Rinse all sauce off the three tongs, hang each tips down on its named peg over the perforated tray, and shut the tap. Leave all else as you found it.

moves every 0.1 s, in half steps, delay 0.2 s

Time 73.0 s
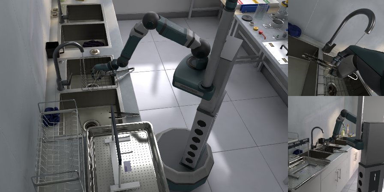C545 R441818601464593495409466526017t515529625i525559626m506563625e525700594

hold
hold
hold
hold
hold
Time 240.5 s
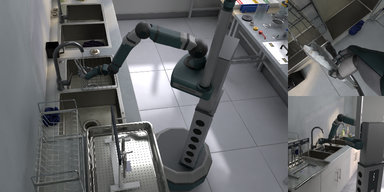C545 R416809608425508565442537428026t515526625i524568625m506565626e515714590

R497500495
R497502495500498500500
R499502496
R499500496
R501498496
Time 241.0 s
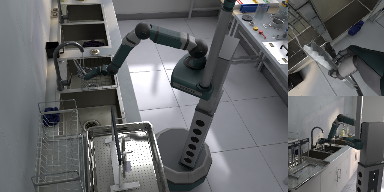C545 R416809607424508565442537427026t515526625i524568625m506565626e515714590

hold
R502498499
hold
hold
R501500498
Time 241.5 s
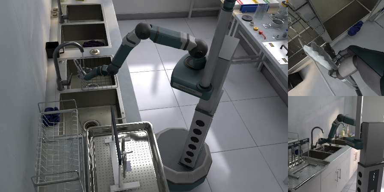C545 R416809606424509564442536427026t515526625i524568625m506565626e515714589

R499500496
R498500493
R496500493500498500500
R497500495
R497500495
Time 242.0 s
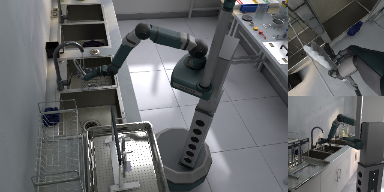C545 R416809605424509564443536427026t515526625i524568625m506565626e515714589

hold
R501500498
R504498499
R515500498497500503500
R528502497491502508500
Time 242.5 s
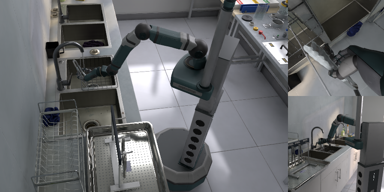C545 R415809604423509563443536426026t515526625i524568625m506565626e515714589

R538502498488504513500
R544502500487504515500
R544500498484504518500
R538496496482504520500
R530494498484502518500
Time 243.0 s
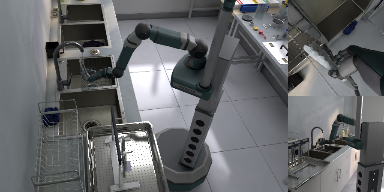C545 R424810603424507565438523425026t515526625i524568625m506565626e515714589

R521492498489502516500
R511494499493500509500
hold
hold
hold
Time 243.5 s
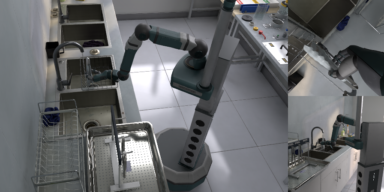C545 R430808603424505565435507424026t515526625i524568625m506565626e515715589

hold
hold
hold
hold
hold
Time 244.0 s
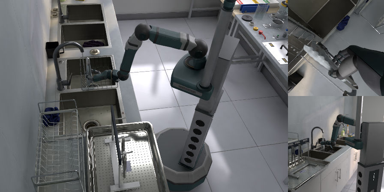C545 R430808603424505565435507424026t515526625i524568625m506565626e515715589

hold
hold
hold
hold
hold
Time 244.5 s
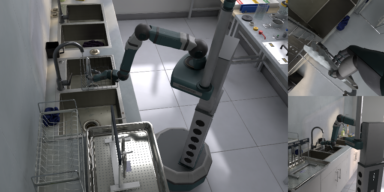C545 R430808603424505565435507424026t515526625i524568625m506565626e515715589

R499500502499500502500
R501502513499502510500
R501506525498504520500
R500510535496506528500
R501510542496506530500
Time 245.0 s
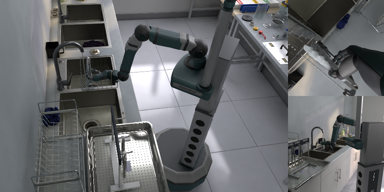C545 R430808604425502566434505425026t515526625i524568625m506565626e514717589

R494506542497506526500
R489502540497506518500
R486500534497504512500
R487500523498504506500
R494500513
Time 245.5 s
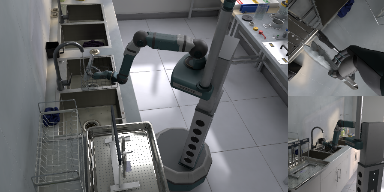C545 R428809615430488571431485429026t515526625i524568625m506565626e513731595

R503500505
R506500502
R504500501
R502500501
R502498499
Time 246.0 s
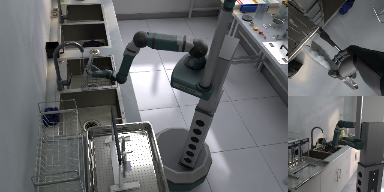C545 R428810618431487572430484430026t515526625i524568625m506565626e513733596

hold
hold
R502500499
R504500499
R506500502
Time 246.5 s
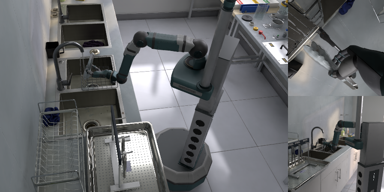C545 R428809618431487572430484430026t515526625i524568625m506565626e513733596

R505500504
R503500503
R504500501
R504500501
hold
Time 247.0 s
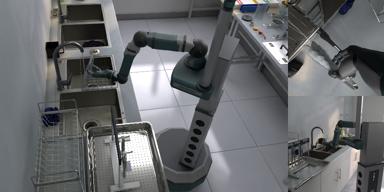C545 R430810618432487572430484430026t515526625i524568625m506565626e513733596

R502498501
R501498498
hold
hold
hold
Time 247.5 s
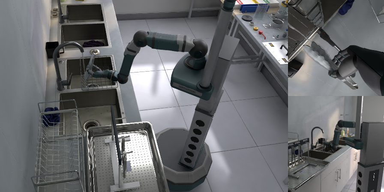C545 R430809618432487572430484430026t515526625i524568625m506565626e513732596

hold
R504500501
R506500502
R506500502
R504500501
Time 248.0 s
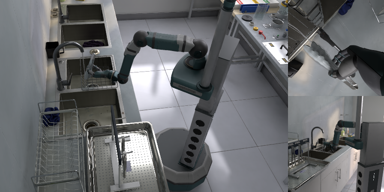C545 R430809618432487572430484430026t515526625i524568625m506565626e513732596

R504500501
hold
hold
R502498501
R502498499
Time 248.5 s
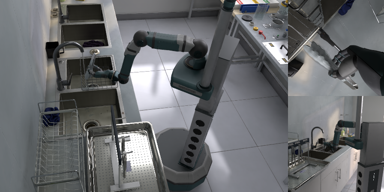C545 R431810618432487572430484430026t515526625i524568625m506565626e513732597

R501498498
hold
R501500498
R501498484504498493500
R499496466511496484500
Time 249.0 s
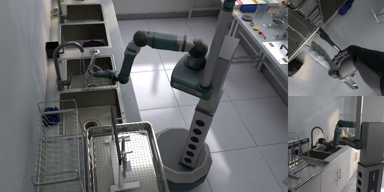C545 R432809618432487572430484430026t515526625i524568625m506565626e513732597

R497494453516494480500
R494496446519492476500
R495496451517492478500
R497496460513494483500
R498498477509496490500
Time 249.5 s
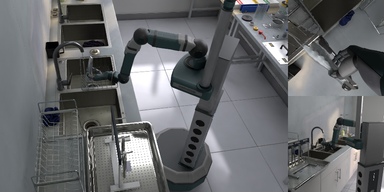C545 R430809607426490567433505426026t515526625i524568625m506565626e513724591

hold
hold
hold
R500498500
hold
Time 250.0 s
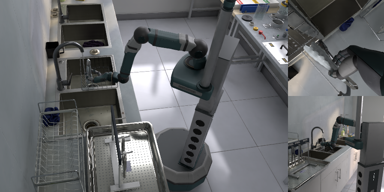C545 R430808603424491564435513425026t515526625i524568625m506565626e514720588

hold
hold
hold
hold
hold
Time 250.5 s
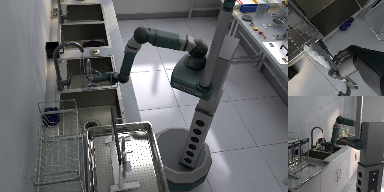C545 R430808603424491564435513425026t515526625i524568625m506565626e514720588

hold
hold
hold
R523490477497496497500
R547478453493492494500
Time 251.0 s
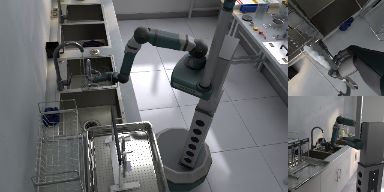C545 R430808603424491564435513425026t515526625i524568625m506565626e514720588

R568468436491490493500
R582464425490488491500
R590462424490486491500
R590460424492484491500
R584464416494482492500
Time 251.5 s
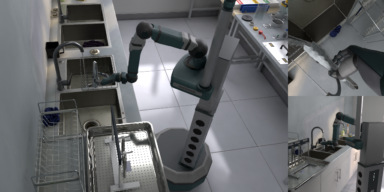C545 R446802587418501557443511419026t515526625i524568625m506565626e517708582

R576468409493480494500
R564474400495478496500
R553478393497474497500
R545482386501474498500
R544484383500472500500
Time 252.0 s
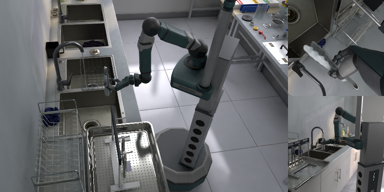C545 R466793562409509541460509409026t515526625i524568625m506565626e524694568

R547488385500472500500
R551488386500472500500
R558486390500472500500
R566486394500472500500
R571484397500472500500
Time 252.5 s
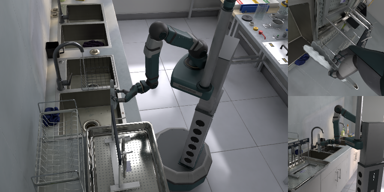C545 R479790531402509517484510402026t515526625i524568625m506565626e533689552

R574480400500472500500
R575474403500472500500
R577468403499472502500
R578464408499472502500
R577462414500474500500
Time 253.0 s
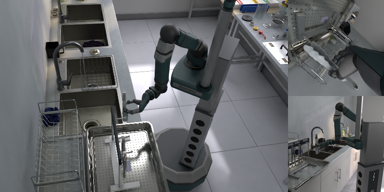C545 R498784503401509491510510401026t515526625i524568625m506565626e546684539

R570464429500478500500
R559472446500482500500
R534486468500490500500
hold
R503498497
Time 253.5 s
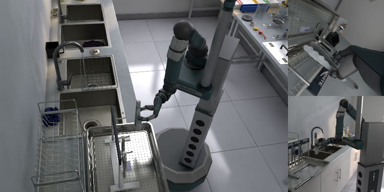C545 R515775484405509471530510405026t515526625i524568625m506565626e561676534

hold
R502500501500500500500
hold
hold
hold
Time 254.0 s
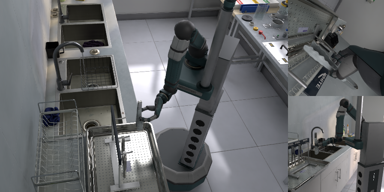C545 R516775483405509470530510405026t515526625i524568625m506565626e562675534

hold
hold
R496514499
R490528497
R487540496500502500500
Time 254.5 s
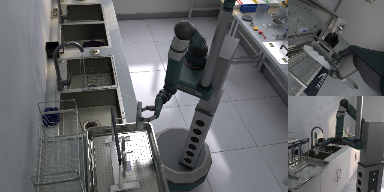C545 R516775483405509470530510405026t515526625i524568625m506565626e562675534

R487546496
R485548496500502500500
R485548496
R488544497500502500500
R492534498
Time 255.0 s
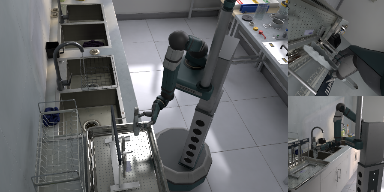C545 R512787482404509472529510405026t515526625i524568625m506565626e556686527

R496518499
hold
hold
hold
hold
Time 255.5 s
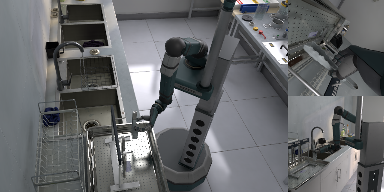C545 R510793482404509473528510404026t515526625i524568625m506565626e553693524

R500500500
hold
hold
hold
hold
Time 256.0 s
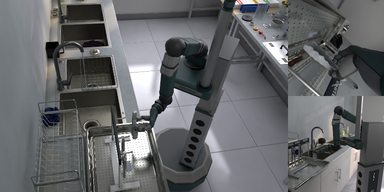C545 R510794482404509473528510404026t515526625i524568625m506565626e553693524

hold
hold
hold
hold
hold
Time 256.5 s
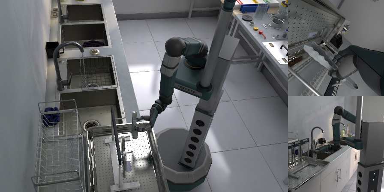C545 R510794482404509473528510404026t515526625i524568625m506565626e553693524

R487500496500502500500
R474500490500504500500
R466500488500504500500
R465500490500504500500
R469500493500504500500
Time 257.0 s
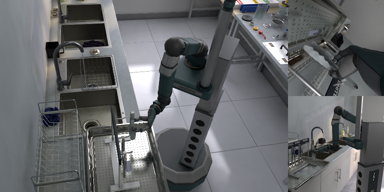C545 R506794480404509475526510404026t515526625i524568625m506565626e552693524

R471500494500504500500
R471502494500504500500
R471502494500504500500
R473502494500504500500
R473502494
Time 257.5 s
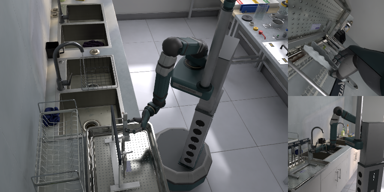C545 R498794478403509478523510403026t515526625i524568625m506565626e549694526

R477504493500502500500
R481510495500502500500
R488516499
R498520501
R500520500
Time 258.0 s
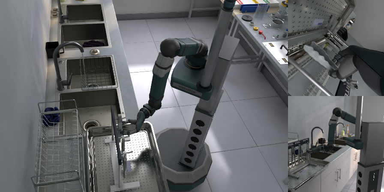C545 R491796477402509481520510402026t515526625i524568625m506565626e547697526

R500520500
R502518501
R502512501
R500506500
R500502500
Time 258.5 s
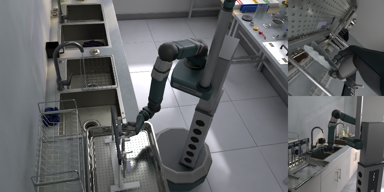C545 R491801477402509481520510402026t515526625i524568625m506565626e545702525

hold
hold
hold
hold
hold
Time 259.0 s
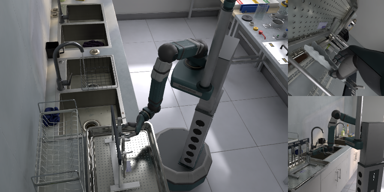C545 R491802477402509481520510402026t515526625i524568625m506565626e545703524

hold
hold
hold
hold
hold
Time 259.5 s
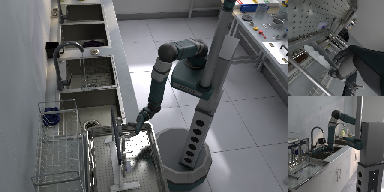C545 R491802477402509481520510402026t515526625i524568625m506565626e545703524

hold
hold
Rm500498499
Rt500501500m500499500
Rt500499500m500501500
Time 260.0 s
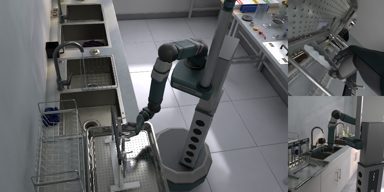C545 R491802477402509481520510402026t515526625i524568625m506565626e545703524

Rt500498500i500503500m500502500
Rt500496500i500505500m500504500
Rt500490500i500511500m500514499
Rt499477499i500524499m500524498
Rt499475498i499527498m499526497
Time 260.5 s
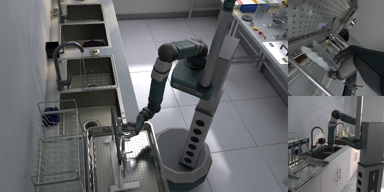C545 R491802477402509481520510402037t516520625i524574626m507570627e545703524

Rt499479497i499522497m500513499
Rt500495499i499505499m500503500
Rt500505501i500493501m500498501
Rt500508502i500490502
Rt500505501m500499500
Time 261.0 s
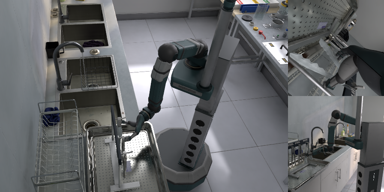C545 R491802477402509481520510402089t515494623i523601624m506594625e545703524

R508500502
R519500505500498500500
R531498507500496500500
R539498509500496500500
R543500510500494500500
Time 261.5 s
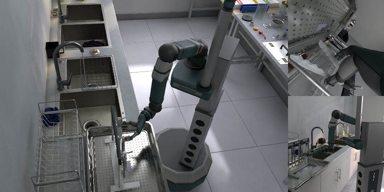C545 R494802477402509480521510403078t515500625i523593626m506593625e546702524

R545500511500494500500
R541500510500494500500
R533500509
R521500506499498502500
hold
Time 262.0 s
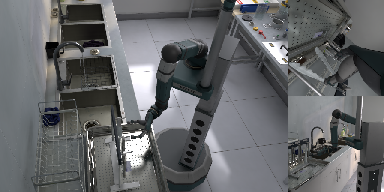C545 R505802480404509475526510404078t515500625i523593626m506593625e549701522

R502500501500500500500
R500500500
hold
hold
hold
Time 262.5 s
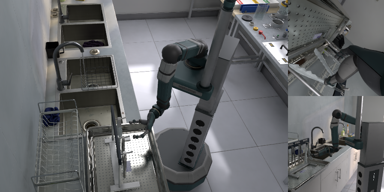C545 R507802480404509474527510404078t515500625i523593626m506593625e550701521

hold
hold
hold
hold
hold
